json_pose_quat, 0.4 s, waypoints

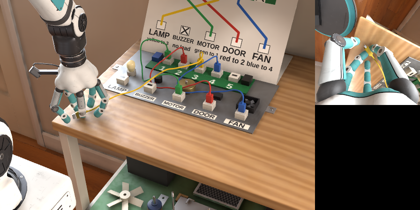R 447 89 841, 0 0 -100, 86 -51 0, 60, tips 0 -42 147, 18 -3 151, 22 30 147, -21 28 147, -4 -4 145. Base. Camera -264 -532 1583, 68 39 -62, 47 -88 -4
{"arm": {"position": [0.447, 0.089, 0.841], "rotation": [0.001, 0.868, 0.497, -0.002], "gripper": 0.060, "thumb": [0.000, -0.042, 0.147], "index": [0.018, -0.003, 0.151], "middle": [0.022, 0.030, 0.147], "ring": [-0.021, 0.028, 0.147], "little": [-0.004, -0.004, 0.145]}, "base": [0.000, 0.000, 0.000]}

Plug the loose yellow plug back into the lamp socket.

{"arm": {"position": [0.447, 0.089, 0.838], "rotation": [0.002, 0.868, 0.497, -0.001], "thumb": [0.000, -0.043, 0.147], "index": [0.008, -0.002, 0.147], "little": [-0.007, -0.001, 0.145]}}
